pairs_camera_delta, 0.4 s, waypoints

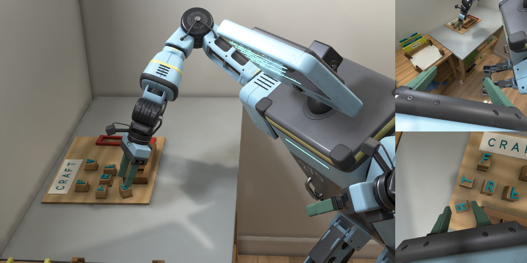R -211 135 1732, -33 90 28, -42 -41 81, 48. L 263 141 1121, -50 29 82, 84 -4 53, 110. Base. Camera 993, -4 -88 -47

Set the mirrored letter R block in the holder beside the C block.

R: position x=+0 y=+26 z=+13 rotation rx=+0.4 ry=+0.5 rz=-0.1 | L: position x=+0 y=+0 z=+0 | base forward=+0 left=+0 turn_left=+0.0
